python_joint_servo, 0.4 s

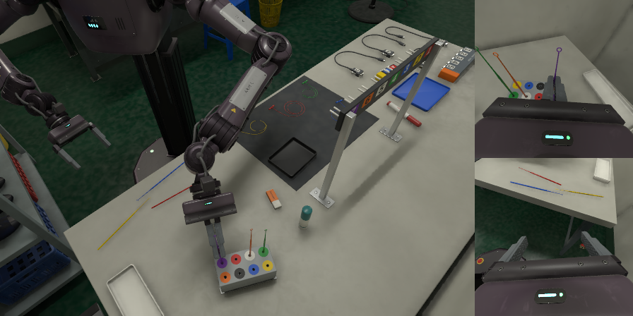R joints 17 63 -53 125 -25 -14 -145, 398 -54 53, 38 70 -61, 92 -34 19, 110. L joints 37 60 -47 92 -12 -48 -94, 680 414 136, 81 32 -49, 37 -93 0, 2. Torso joints 717. Camera 900 518 772, -60 -13 -79, -15 99 -5
right.servo_j([0.289, 1.093, -0.919, 2.182, -0.442, -0.247, -2.522])
right.gripper.move(0.110)
left.servo_j([0.643, 1.046, -0.828, 1.607, -0.208, -0.837, -1.643])
left.gripper.move(0.002)
torso.move(0.717)

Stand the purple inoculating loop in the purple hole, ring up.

left.servo_j([0.635, 1.037, -0.857, 1.590, -0.158, -0.826, -1.662])
left.gripper.move(0.000)
